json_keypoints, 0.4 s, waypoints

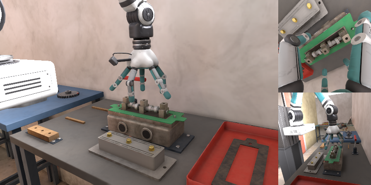R 463 -144 157, 1 0 -100, 100 0 1, 123, tips 0 -70 147, 111 -36 131, 41 56 147, -41 57 147, -110 -36 132. Camera -114 -528 350, 79 55 -27, 56 -83 -4
{"arm": {"points": [462.7, -143.9, 277.1, 391.5, -144.4, 156.8, 535.0, -143.8, 157.5], "thumb": [0.0, -69.6, 146.9], "index": [111.4, -36.1, 130.6], "middle": [41.2, 56.3, 146.6], "ring": [-41.0, 56.6, 147.1], "little": [-110.2, -35.7, 131.7]}}

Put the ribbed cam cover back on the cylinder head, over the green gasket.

{"arm": {"points": [339.7, -178.1, 283.1, 268.2, -178.5, 162.9, 411.8, -178.0, 163.2], "thumb": [0.0, -70.4, 146.9], "index": [113.3, -37.0, 128.7], "middle": [41.6, 56.3, 146.5], "ring": [-41.2, 56.9, 147.0], "little": [-113.5, -36.6, 128.3]}}
